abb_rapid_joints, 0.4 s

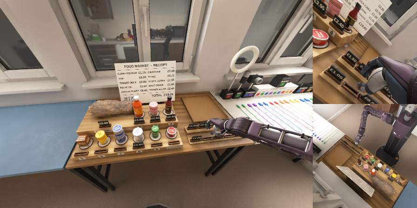R joints 99 87 -122 116 47 -37 52, 443 -361 114, 7 1 -100, 100 0 7, 21, tips 13 22 104, 20 56 105, 5 56 105, -8 34 56, -18 33 50. Torso joints 681. Base. Head -8 40. Camera 134 -15 611, 75 -10 -65, -13 -99 0
MoveAbsJ [99.3,87.3,-122.5,115.7,46.6,-36.6,51.6], vmax, fine, tool0;
g_MoveTo 21.4;
Set_thumb [12.7,22.1,104.3];
Set_index [20.3,56.1,105.3];
Set_middle [5.4,56.2,105.1];
Set_ring [-8.4,34.0,55.7];
Set_little [-18.0,32.6,50.1];
Set_torso [681.1];
Set_base [0.0,0.0,0.0];
Set_head [-7.5,40.5];

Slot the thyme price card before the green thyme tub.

MoveAbsJ [96.8,89.9,-121.2,99.0,70.2,-26.2,21.8], vmax, fine, tool0;
g_MoveTo 21.3;
Set_thumb [13.1,22.5,104.1];
Set_index [20.2,56.7,105.2];
Set_middle [5.4,56.3,105.1];
Set_ring [-8.4,34.0,55.8];
Set_little [-17.8,32.6,50.1];
Set_base [0.1,0.0,0.0];
